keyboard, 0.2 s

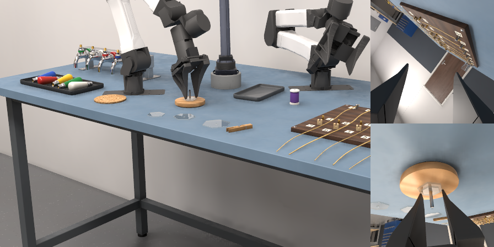R 4 431 1772, 23 86 -45, 90 -1 44, 32. L 424 351 1727, -4 30 -95, 91 41 9, 75. Camera 461, -1 28 96, 100 3 0

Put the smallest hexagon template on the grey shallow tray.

R> s1 x10
